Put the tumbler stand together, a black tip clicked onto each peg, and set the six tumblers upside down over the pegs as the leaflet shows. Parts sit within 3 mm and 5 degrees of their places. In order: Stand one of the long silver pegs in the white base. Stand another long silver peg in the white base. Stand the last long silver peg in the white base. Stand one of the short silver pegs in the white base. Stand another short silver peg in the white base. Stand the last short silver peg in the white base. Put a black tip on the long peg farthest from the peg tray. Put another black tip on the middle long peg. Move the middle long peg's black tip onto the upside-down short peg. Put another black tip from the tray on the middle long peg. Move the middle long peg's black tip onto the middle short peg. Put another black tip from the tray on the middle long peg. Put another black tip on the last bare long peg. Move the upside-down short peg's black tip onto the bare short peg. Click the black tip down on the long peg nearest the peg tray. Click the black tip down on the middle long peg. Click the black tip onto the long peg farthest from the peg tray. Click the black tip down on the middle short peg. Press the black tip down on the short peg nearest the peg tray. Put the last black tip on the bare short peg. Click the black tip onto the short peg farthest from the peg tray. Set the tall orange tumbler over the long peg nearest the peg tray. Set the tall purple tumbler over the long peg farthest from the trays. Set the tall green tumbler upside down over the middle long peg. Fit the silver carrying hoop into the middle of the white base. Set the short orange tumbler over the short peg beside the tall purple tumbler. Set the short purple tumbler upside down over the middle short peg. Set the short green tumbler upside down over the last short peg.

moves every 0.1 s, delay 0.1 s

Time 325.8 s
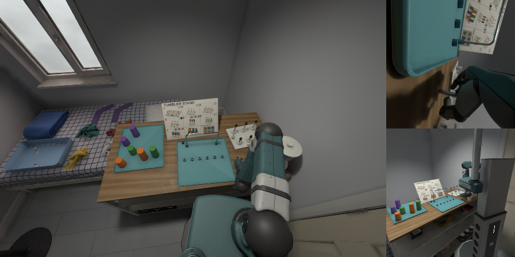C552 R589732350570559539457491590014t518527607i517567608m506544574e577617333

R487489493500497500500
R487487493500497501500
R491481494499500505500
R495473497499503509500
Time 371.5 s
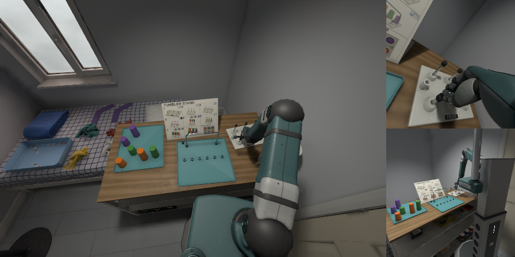C552 R590712394503600509531491595000t515542624i524550625m506550625e572581327

R499500501500500500500
hold
hold
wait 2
R500506499
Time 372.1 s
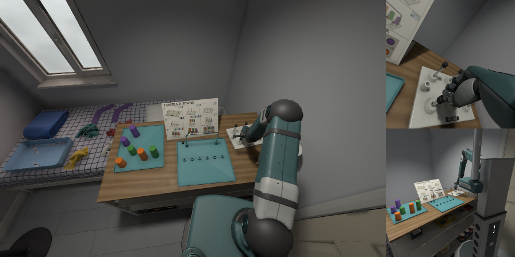C552 R590712394503600509531491595000t515542624i524550625m506550625e572582327

R500513498499500500500
R500516499
R500514500
R499517498t501506498i499495498m500496499
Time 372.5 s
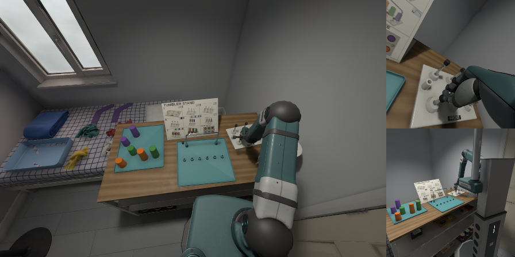C552 R590715395503600509531491595000t515541624i524550625m506549624e573585329

R500519498
R500513498i499495499
R499506498
R499497499
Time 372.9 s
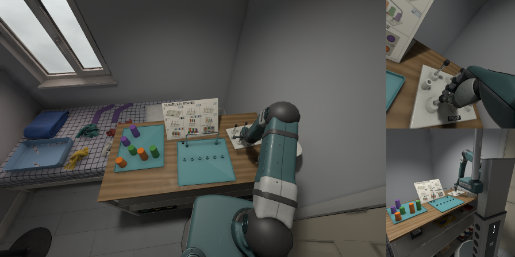C552 R590715395503600509531491595000t515540624i524548625m506548624e573584329

R499490499
R500490500t501508498i499499499m500499499
hold
R500499500
